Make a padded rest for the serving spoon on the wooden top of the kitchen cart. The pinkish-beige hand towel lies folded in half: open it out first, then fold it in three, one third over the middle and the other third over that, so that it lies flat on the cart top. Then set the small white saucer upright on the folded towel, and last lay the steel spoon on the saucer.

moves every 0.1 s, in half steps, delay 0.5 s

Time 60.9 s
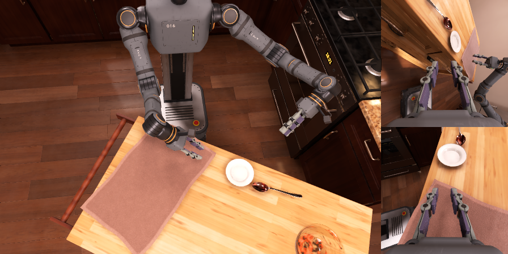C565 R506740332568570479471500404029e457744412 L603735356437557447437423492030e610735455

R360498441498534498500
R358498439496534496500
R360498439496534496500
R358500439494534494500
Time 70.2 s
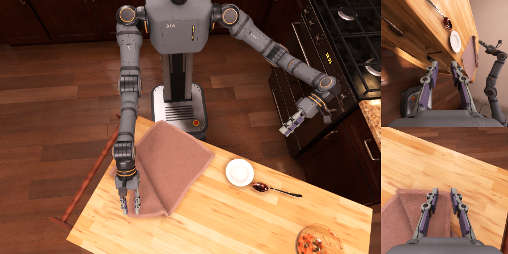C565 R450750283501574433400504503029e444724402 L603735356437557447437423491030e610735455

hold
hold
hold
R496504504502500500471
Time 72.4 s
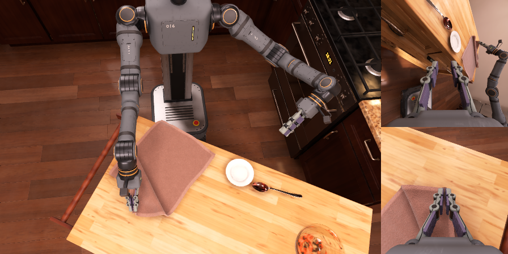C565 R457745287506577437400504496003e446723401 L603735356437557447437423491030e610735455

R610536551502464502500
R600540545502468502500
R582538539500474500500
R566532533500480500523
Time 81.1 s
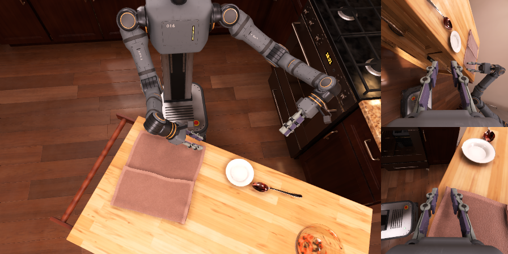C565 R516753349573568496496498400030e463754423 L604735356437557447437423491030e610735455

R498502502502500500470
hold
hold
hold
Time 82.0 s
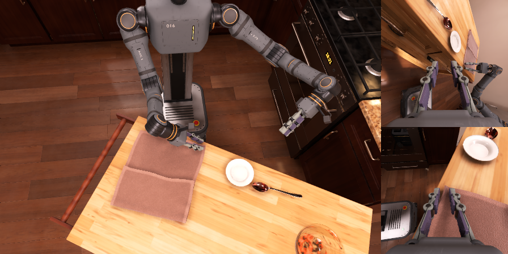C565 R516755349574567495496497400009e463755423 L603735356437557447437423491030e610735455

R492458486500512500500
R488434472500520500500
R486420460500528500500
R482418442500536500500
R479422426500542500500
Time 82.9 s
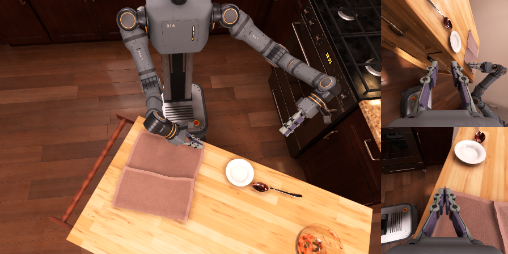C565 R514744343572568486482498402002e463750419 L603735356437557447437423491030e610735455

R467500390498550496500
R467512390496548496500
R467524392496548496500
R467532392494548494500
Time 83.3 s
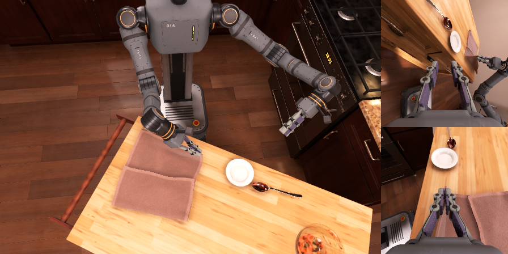C565 R511736328567568469459499409002e461742412 L603735356437557447437423491030e610735455

R467540396492550494500
R469544400492550494500
R471548408490546494500
R475546418490542494500
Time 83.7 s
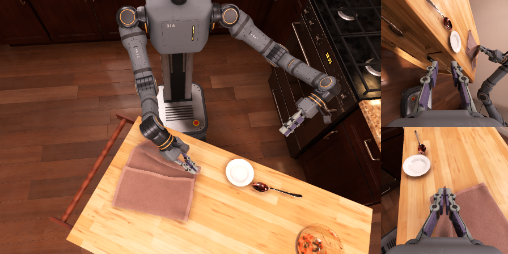C565 R506736312559567455439500421002e459735408 L603735356437557447437423491030e610735455

R479542432490534496500
R482534448492528496523
R488522472494518498500
hold
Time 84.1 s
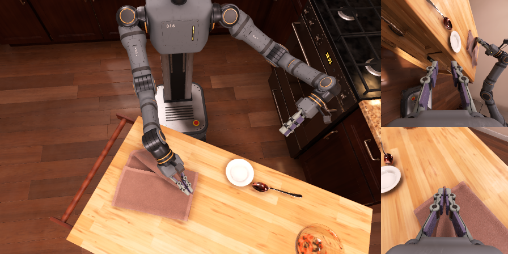C565 R501743293545563437419500442002e458729405 L603735356437557447437423491030e610735455

hold
R496496508500502500511
R490478520504502502500
R482460538508500504500
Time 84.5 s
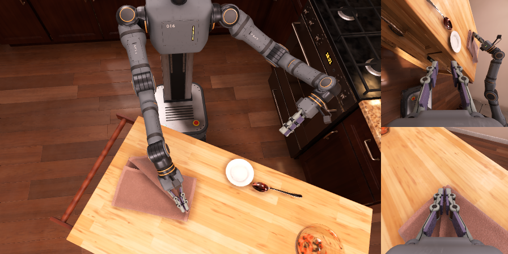C565 R499749283536560428411500455005e459721403 L603735356437557447437423491030e610735455

R467446566512500506500
R453444590516500506500
R441456610518502508500
R435472619518502508500
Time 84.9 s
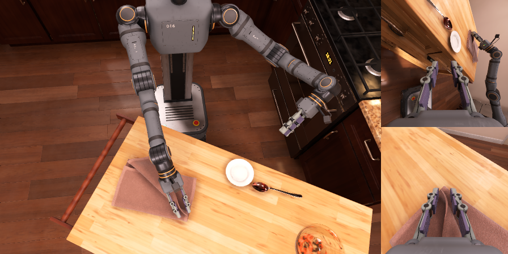C565 R498749282534559427409500458029e459722403 L603735356437557447437423491030e610735455

R433488625518502508500
R433496627516500506500
R433500627516500506500
R433502625516500506500
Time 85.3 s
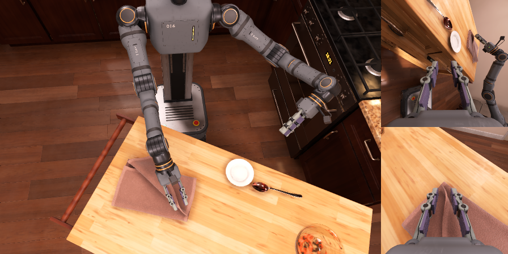C565 R492741294532565431409500458029e459734407 L603735356437557447437423492030e610735455

R433510621516500506500
R437518615514500506500
R447526598512500506500
R459528576
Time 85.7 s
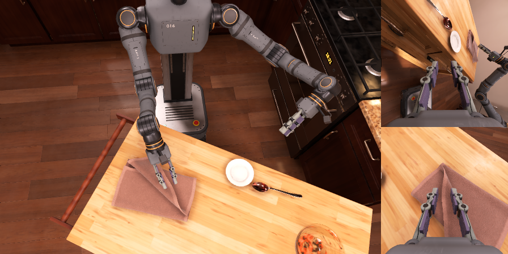C565 R482740313529572436409500459029e457747415 L603735356437557447437423492030e610735455

R476522548
R488512524504500502500
R494504510
hold
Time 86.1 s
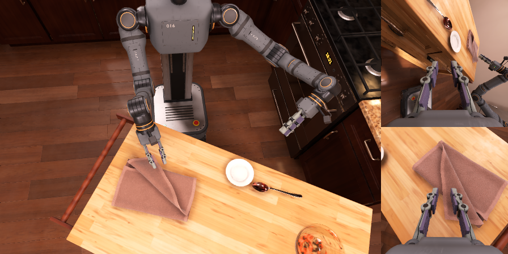C565 R473741330526576441409500459029e452756422 L603735356437557447437423492030e610735455

R498500502502500500500
hold
R496508500500496500500
R496522496500488502500
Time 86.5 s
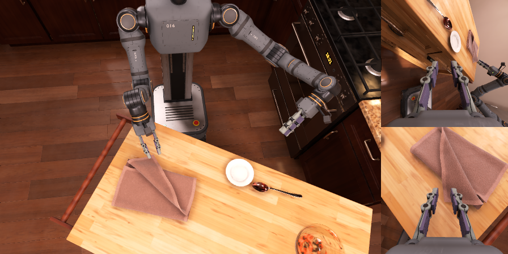C565 R469744337525578443409499459029e451760425 L603735356437557447437423491030e610735455

R494536492498482504500
R494542490498482504500
R496542492498486504500
R498542496
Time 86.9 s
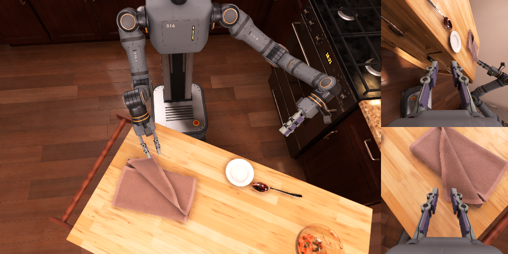C565 R469745337525579443409500459029e451760424 L603735356437557447437423491030e610735455

R498534500
R498522500
hold
hold
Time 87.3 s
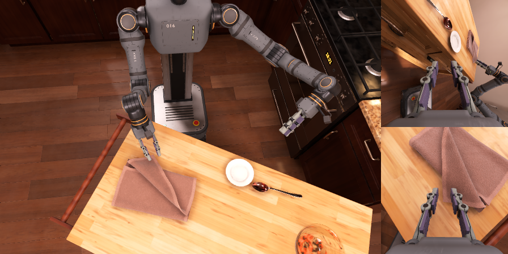C565 R469751336528579445413497451029e447761426 L603735356437557447437423491030e610735455

hold
hold
R498504502502500500471
hold
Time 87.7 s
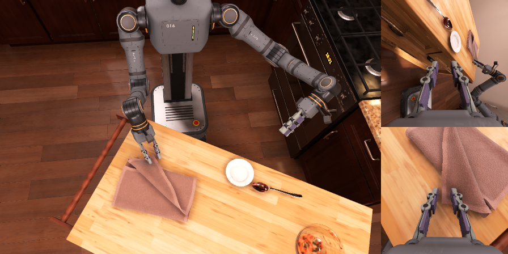C565 R469755335529579445414497450029e447763428 L603735356437557447437423491030e610735455

hold
hold
hold
hold
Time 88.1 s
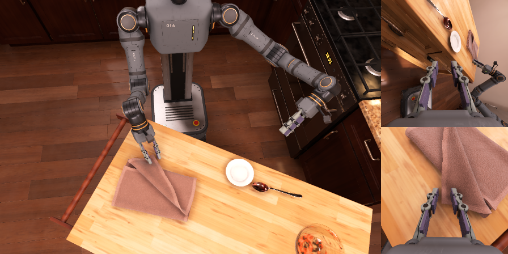C565 R469755335528579445414496450029e447763428 L603735356437557447437423491030e610735455

hold
hold
hold
R492482494500498498500
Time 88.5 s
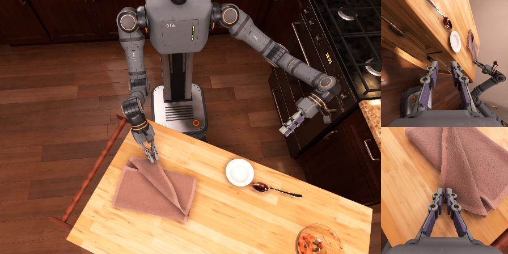C565 R469755335528579445414496450003e447763428 L603735356437557447437423492030e610735455

R484462484500494498500
R470442468500490498500
R456432454500488498500
R443438438500488496500
R431450423500488496500
R423470413498486496500
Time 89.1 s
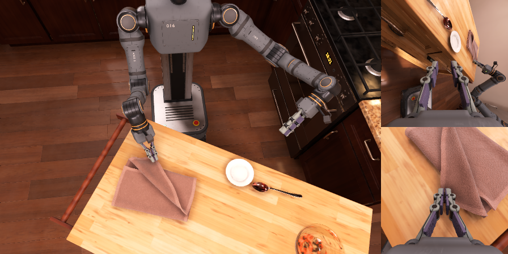C565 R468754334529579446414497449002e445762426 L603735356437557447437423491030e610735455

R417488407498486496500
R417506405496486494500
R417518407496488494500
R423528415496488496500
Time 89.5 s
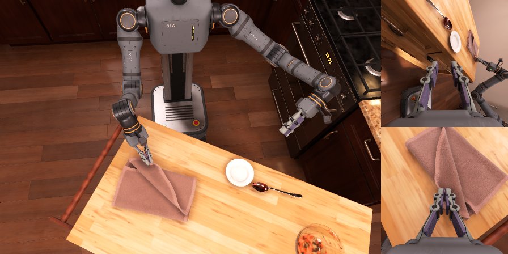C565 R462745327533579448417498444002e436752416 L603735356437557447437423491030e610735455

R431532423496490498500
R443532438496490498500
R456528452496492498523
R470518472
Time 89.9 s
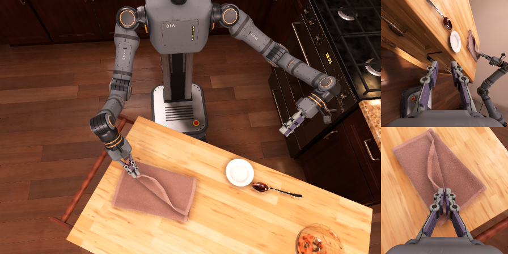C565 R450743312540578452422500437002e427739409 L603735356437557447437423491030e610735455

R484508488
hold
R496496504498500502520
R490478512500500502500
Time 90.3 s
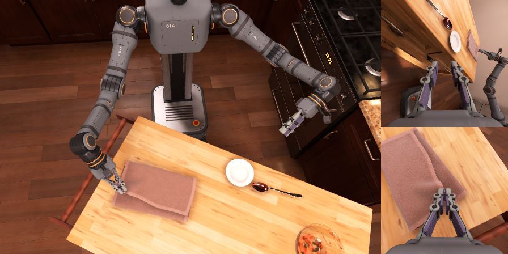C565 R439748299545576454427502432002e425724403 L603735356438557447437423491030e610735455

R480456524
R462432540502500502500
R446422556502500502500
R429426569502500502500
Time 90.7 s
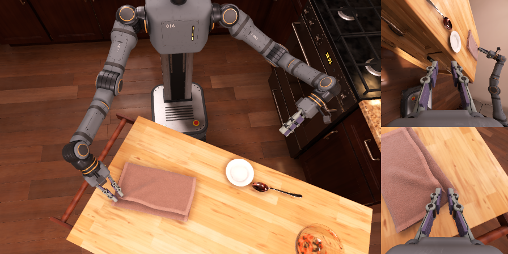C565 R436750296546576454428501431027e424719402 L603735356437557447437423491030e610735455

R417438579502500502500
R409454587
R405466591504500502500
R405472591
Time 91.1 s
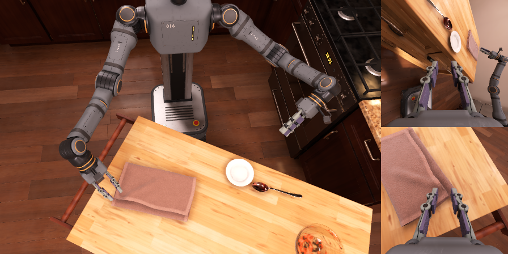C565 R431742301545577454428501431029e421722404 L603735356437557447437423491030e610735455

R409476587
R421478575502498500500
R440484560
R462488538
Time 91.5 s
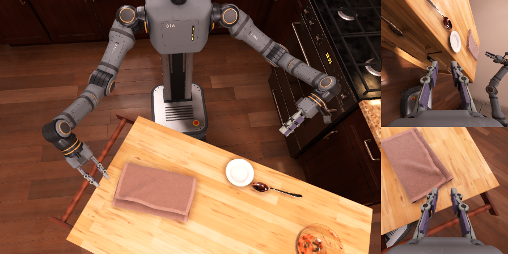C565 R420734311543577454427500431029e410727409 L603735356437557447437423492030e610735455

hold
hold
hold
hold
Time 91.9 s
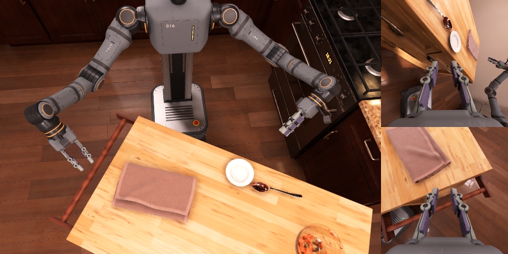C565 R406730324543578454427500431029e398729417 L603735356437557447437423492030e610735455

hold
L482502488502500502500
L464506468504498506497
L440514446508494514500
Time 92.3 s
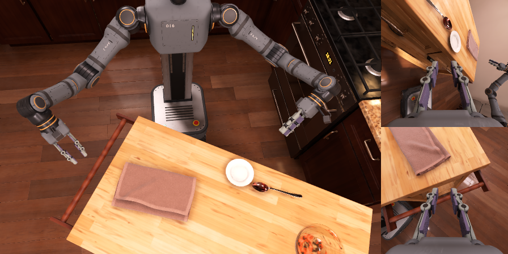C565 R402729327543578455428501431029e396729419 L603735356437557447437423491030e610735455

L425518429512490520495
L413526423516488528500
L407532423518488530500
L409544431516488532500
L416554441514490528500
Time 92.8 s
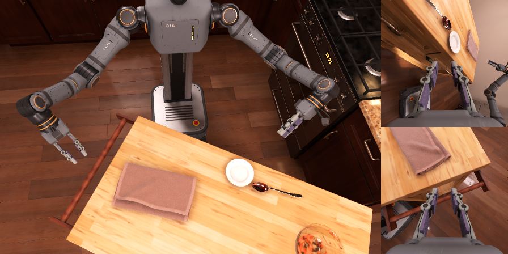C565 R402729328543578455428501431029e396729419 L599736352436556447439421489029e606737451

L434556455508494524500
L454550468502496516500
L474532482500498510500
hold
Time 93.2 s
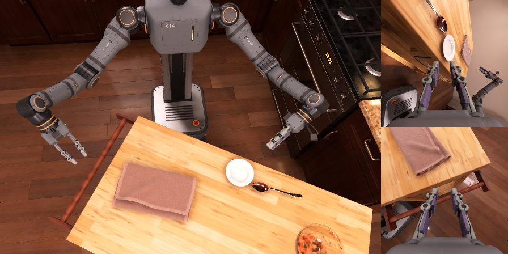C565 R402729327543578455428501431029e396729419 L585742339431551448453414478025e596741440

hold
hold
hold
hold
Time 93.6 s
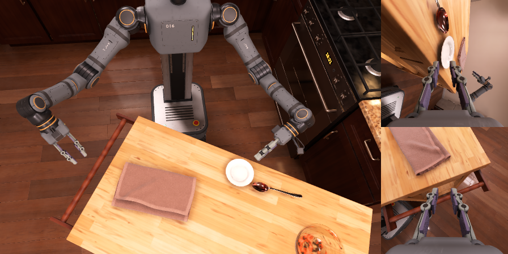C565 R402729327543578455428501431029e396729419 L576750332427544448464410474025e589745436

hold
L502498502
hold
hold
L502498502
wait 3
L488504494
L474510486498502500500
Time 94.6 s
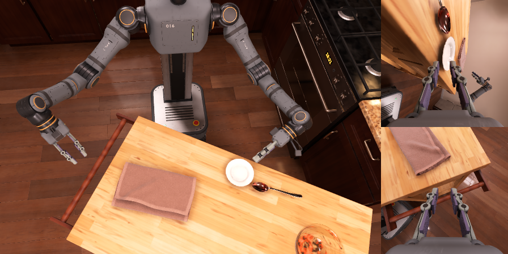C565 R402729327543578455428501431029e396729419 L576751332427544448464410474025e589745436

L466510480
L466508480
L466502482
L470500484
L478498488
hold
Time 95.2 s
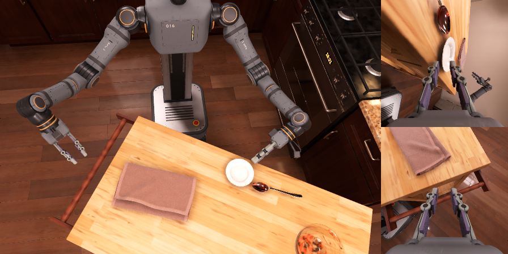C565 R402729327543578455428501431029e396729419 L572752330426544448464410475025e587745434

hold
L500498502500500500475
hold
hold
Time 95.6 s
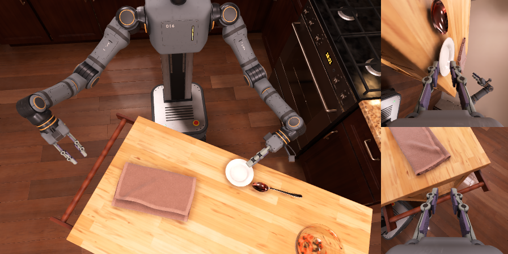C565 R402729327543578455428501431029e396729419 L568753327426544448464410475025e583745432

hold
hold
hold
hold
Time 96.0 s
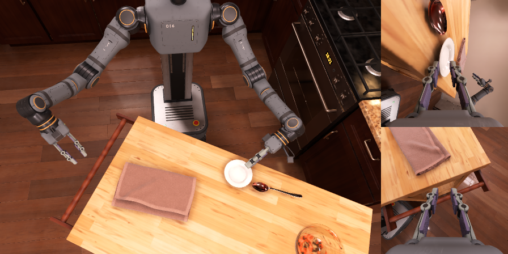C565 R402729327543578455428501431029e396729419 L567753326426544448464410475012e583745431

hold
L492478502500498502500
L480460500
L464450496
L448454494
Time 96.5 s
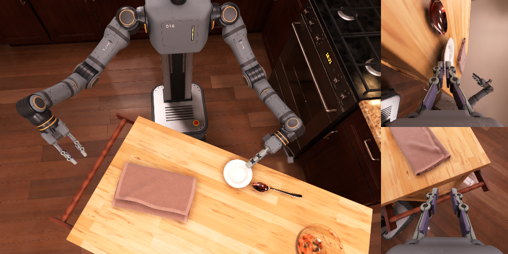C565 R402729327543578455428501431029e396729419 L567753326426544448464410475004e583745431

L426466487500498500500
L406476483
L392484481498498502500
L386488479498498502500
L384492479
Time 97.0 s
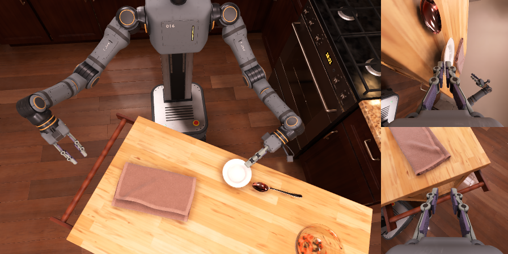C565 R402729327543578455428501431029e396729419 L564748326427544448465410474004e581745430

L384492479
L384492479500498502500
L384490481
L384490481
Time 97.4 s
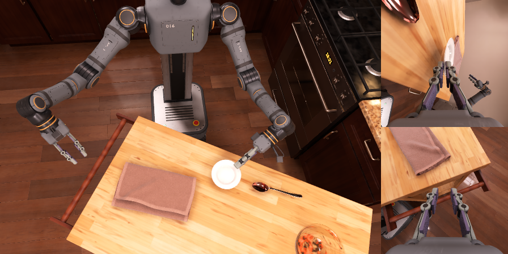C565 R402729327543578455428501431029e396729419 L547744322427544447465410474004e572747427

L384490481498498500500
L384492479
L386492479498496500500
L396496481
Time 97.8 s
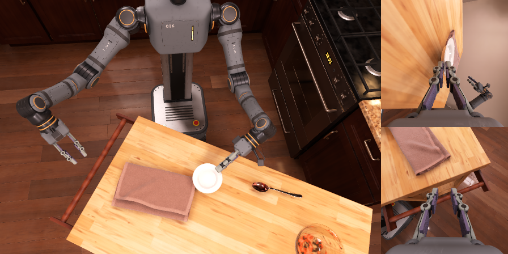C565 R402729327543578455428501431029e396729419 L530744319428544446465410474004e560748424

L408498485
L426508489
L442516492
L458526496
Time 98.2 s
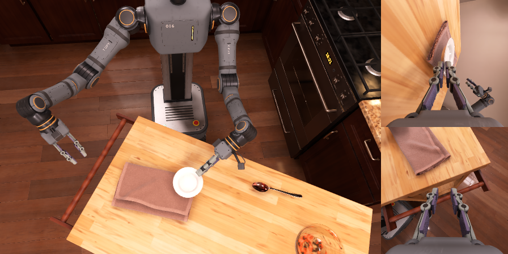C565 R402729327543578455428501431029e396729419 L511743315428544445465410474004e547746422

L472532498
L484530500
L492526502
L498516502
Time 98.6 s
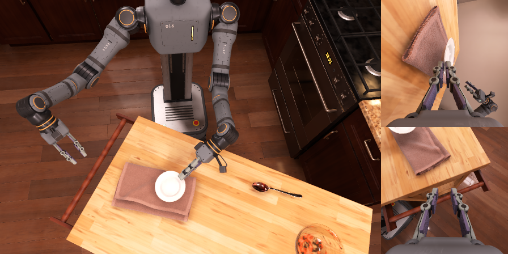C565 R402729327543578455428501431029e396729419 L496743312429544445466410473004e538744421

hold
hold
hold
hold
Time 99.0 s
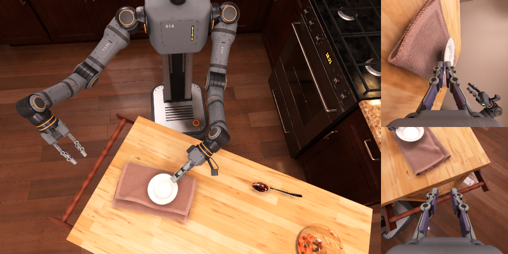C565 R402729327543578455428501431029e396729419 L492748311429543444466410473004e536744422

L502498504502500500518
hold
L502496504500500500500
hold
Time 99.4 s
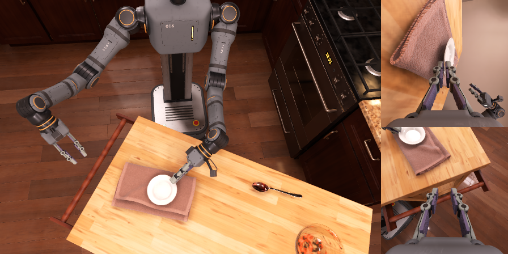C565 R402729327543578455428501431029e396729419 L491750311429543444466410473004e536744422

hold
hold
hold
hold
L510496508
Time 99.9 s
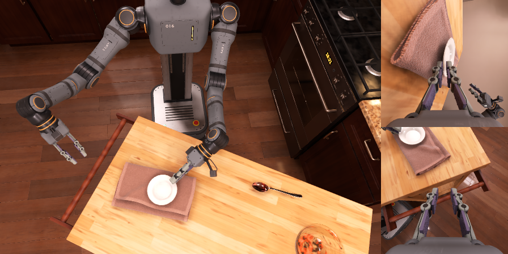C565 R402729327543578455428501431029e396729419 L491750311429544445466410473019e536744422

L524492520
L536478528502500500500
L542462534
L540446532
L534438528
L532446520500496498500
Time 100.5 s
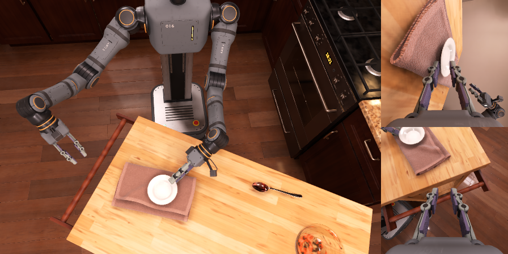C565 R402729327544578455428501431029e396729419 L492750311429544445466410473024e537745422

L534464512502488496500
L544482504504476494500
L556492498504468490500
L568494495500464482500
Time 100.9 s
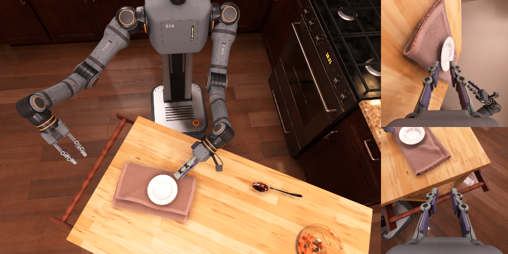C565 R402729327544578455428501431029e396729419 L498744316429544445466410472024e539748424

L578494489494466474500
L582494489492468466503
L584494489490470460500
L582494491492472458507
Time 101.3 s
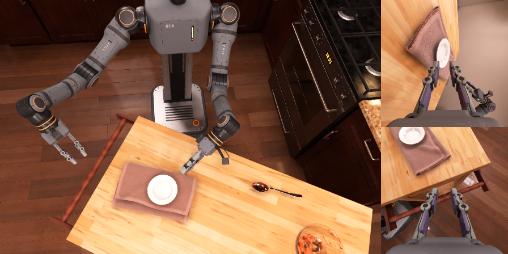C565 R402729327544578455428501431029e396729419 L504739317435546440466411469024e539749425

L580494493494472456500
L580494495496472456507
L580494495498472456500
L580494495500474456507
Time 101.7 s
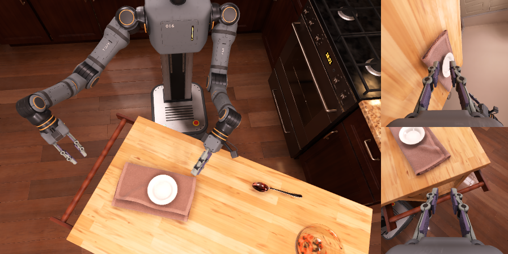C565 R402729327544578455428501431029e396729419 L515738316454553429460416464024e539751426

L580494493502474456500
L580496491506474456507
L580496491508472458500
L582496489512472458507
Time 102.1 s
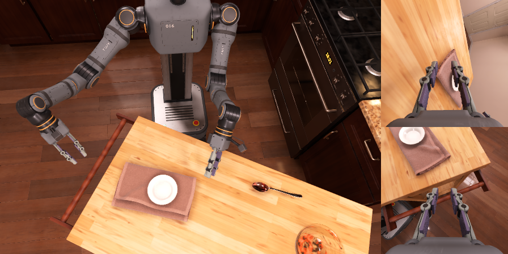C565 R402729327544578455428501431029e396729419 L528738314478558422447426459037e537750426

L582498489514472458500
L584498489516472460504
L584502489518472460500
L586506489520468466500
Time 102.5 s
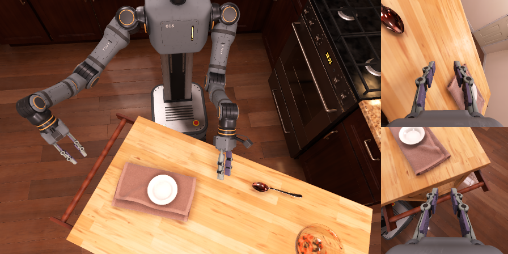C565 R402729327543578455428501431029e396729419 L541737312504562422438440450049e536748424

L584512489518462472500
L578522491516458480500
L568530493510456488500
L556532494504458494500
